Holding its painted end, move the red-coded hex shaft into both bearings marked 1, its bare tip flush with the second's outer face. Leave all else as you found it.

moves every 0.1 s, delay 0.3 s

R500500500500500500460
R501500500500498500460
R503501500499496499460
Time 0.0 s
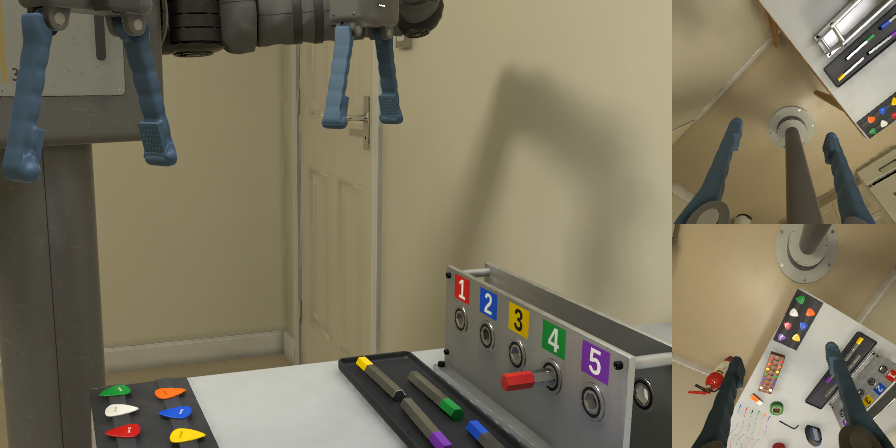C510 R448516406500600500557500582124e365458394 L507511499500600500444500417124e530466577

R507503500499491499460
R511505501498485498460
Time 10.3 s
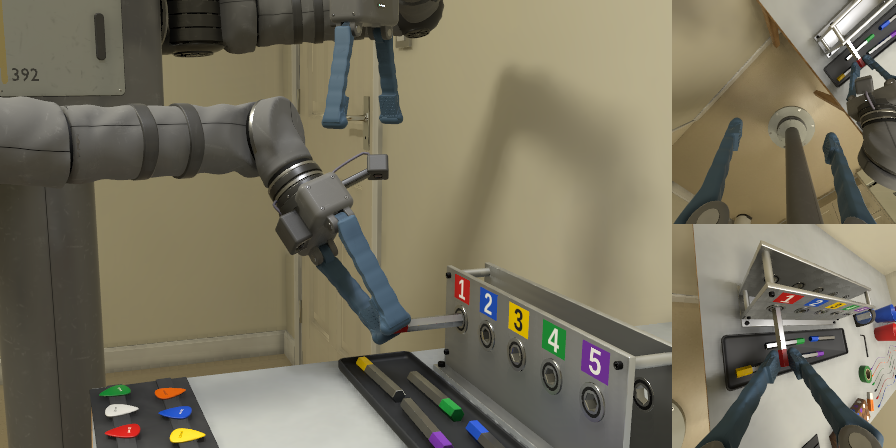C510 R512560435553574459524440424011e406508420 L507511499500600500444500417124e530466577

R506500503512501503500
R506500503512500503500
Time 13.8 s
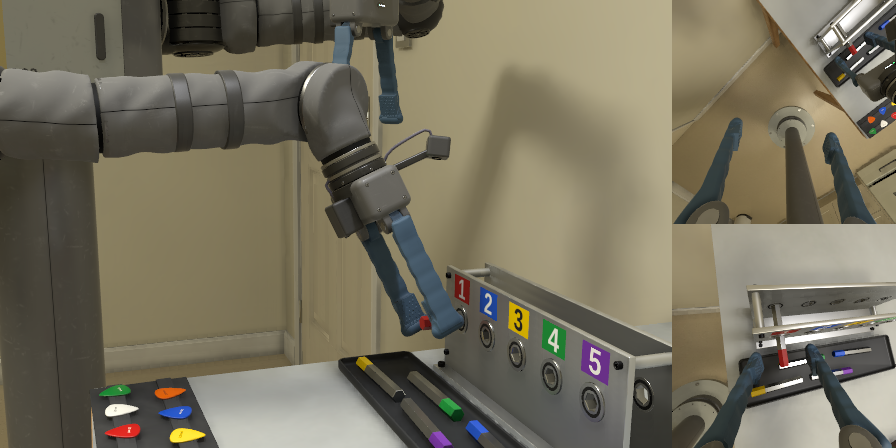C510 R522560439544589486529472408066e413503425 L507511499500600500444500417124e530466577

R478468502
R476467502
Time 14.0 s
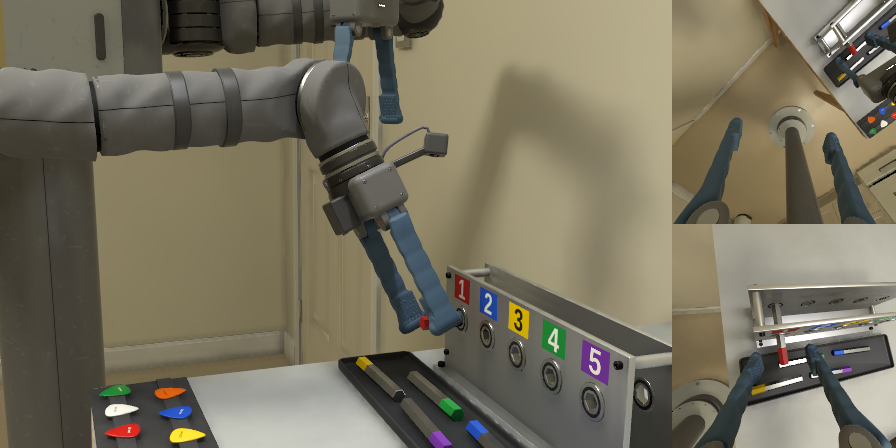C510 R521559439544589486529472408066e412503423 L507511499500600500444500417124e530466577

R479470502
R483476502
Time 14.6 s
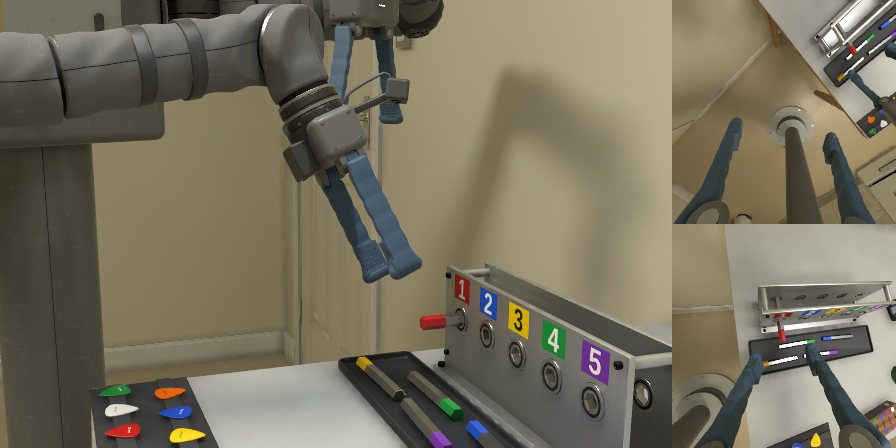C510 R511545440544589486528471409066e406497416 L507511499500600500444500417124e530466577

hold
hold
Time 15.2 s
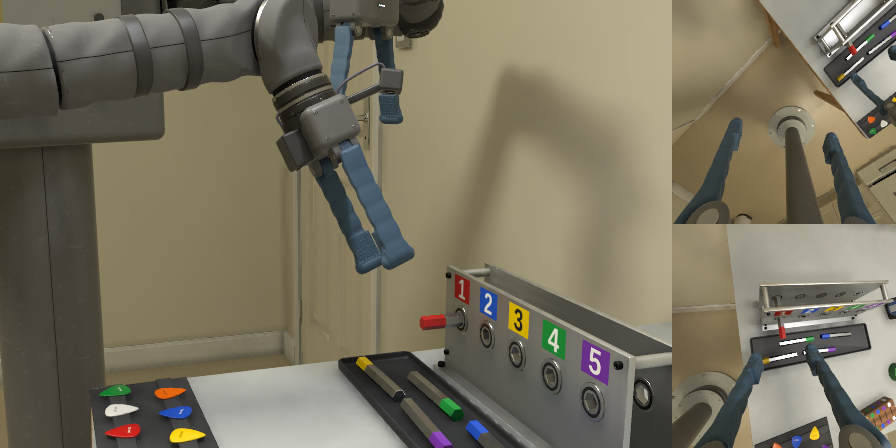C510 R510543441544589486529472408066e406496415 L507511499500600500444500417124e530466577

hold
hold
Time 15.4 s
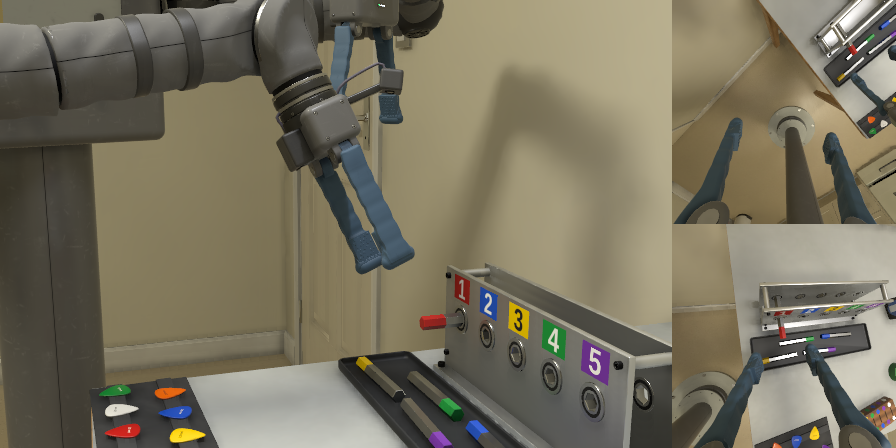C510 R510543441544589486529472408066e406496415 L507511499500600500444500417124e530466577

hold
hold
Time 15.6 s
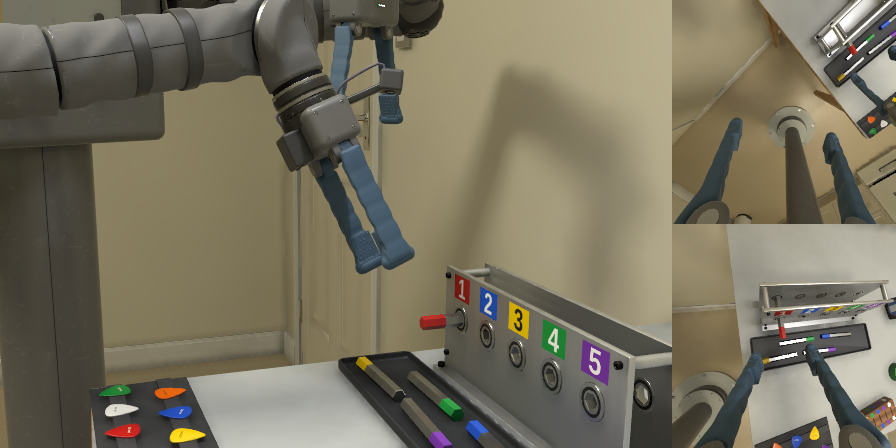C510 R510543441544589486529472408066e406496415 L507511499500600500444500417124e530466577

done
